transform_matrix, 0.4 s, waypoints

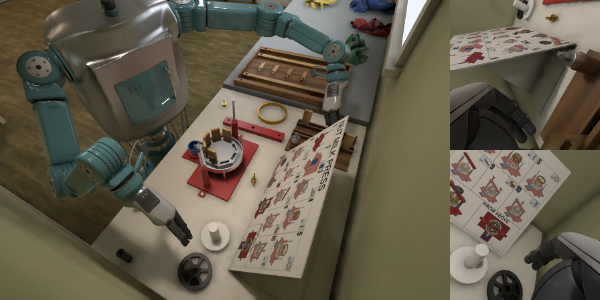R 587 -218 934, 0 0 -100, 98 17 0, 96, tips 15 -12 123, 21 105 125, 4 106 125. L 672 390 894, 41 14 -90, -33 94 0, 19, tips 15 -29 124, 21 -64 126, 4 -64 126. Base. Camera 862 -243 1482, -49 39 -78, 68 73 -6
right matrix: -0.173 0.985 0.005 0.587 0.985 0.173 -0.001 -0.218 -0.002 0.004 -1.000 0.934; gripper: 0.096; thumb: 0.015 -0.012 0.123; index: 0.021 0.105 0.125; middle: 0.004 0.106 0.125
left matrix: -0.848 -0.332 0.412 0.672 -0.300 0.943 0.143 0.390 -0.436 -0.002 -0.900 0.894; gripper: 0.019; thumb: 0.015 -0.029 0.124; index: 0.021 -0.064 0.126; middle: 0.004 -0.064 0.126
base: 0.000 0.000 0.000

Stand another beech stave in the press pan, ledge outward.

right matrix: -0.173 0.985 0.004 0.587 0.985 0.173 -0.001 -0.218 -0.002 0.004 -1.000 0.934; index: 0.021 0.106 0.124
left matrix: -0.851 -0.324 0.413 0.674 -0.292 0.946 0.140 0.389 -0.436 -0.002 -0.900 0.862; thumb: 0.015 -0.030 0.124
